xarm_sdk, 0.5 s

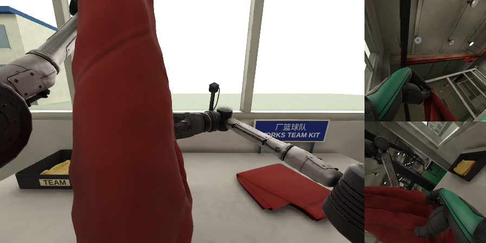R 545 46 1120, -90 43 6, 42 90 -12, 70, tips 15 4 125, 21 89 125, 4 90 125, -13 90 122, -27 92 108. L 445 85 1443, -74 -65 -17, 11 13 -98, 0, tips 15 -40 125, 22 -52 126, 2 -47 124, -12 -47 122, -28 -49 109. Base. Head 0 -2. Camera 226 0 1213, 97 0 -25, 0 -100 0
right.set_servo_cartesian([545.0, 46.1, 1120.2, -64.5, -82.6, 39.2])
right.set_gripper_position(624)
right.move_thumb(14.8, 4.0, 124.6)
right.move_index(20.7, 89.3, 125.1)
right.move_middle(3.8, 89.6, 125.0)
right.move_ring(-12.8, 90.4, 121.7)
right.move_little(-27.3, 92.4, 108.0)
left.set_servo_cartesian([445.2, 85.3, 1443.3, -99.9, -1.4, 131.6])
left.set_gripper_position(0)
left.move_thumb(15.3, -40.2, 124.9)
left.move_index(22.3, -52.0, 126.2)
left.move_middle(2.4, -46.9, 124.5)
left.move_ring(-12.3, -46.7, 121.8)
left.move_little(-27.6, -49.1, 109.3)
base.move(0.0, 0.0, 0.0)
head.move(0.0, -2.1)

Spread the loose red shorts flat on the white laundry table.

right.set_servo_cartesian([525.0, 43.4, 1120.1, -64.2, -82.6, 43.7])
right.set_gripper_position(627)
right.move_thumb(14.6, 3.7, 124.5)
right.move_index(20.8, 89.5, 125.1)
right.move_middle(3.8, 89.3, 125.0)
right.move_ring(-12.8, 90.8, 121.7)
right.move_little(-27.2, 92.5, 108.0)
left.set_servo_cartesian([445.0, 85.5, 1443.7, -99.8, -1.4, 131.6])
left.set_gripper_position(2)
left.move_thumb(19.6, -77.0, 105.7)
left.move_index(18.2, -28.4, 115.3)
left.move_middle(4.5, -39.3, 120.2)
left.move_ring(-12.3, -46.8, 121.9)
left.move_little(-28.0, -48.6, 109.3)
base.move(0.1, 0.2, 0.0)
head.move(0.0, -2.0)
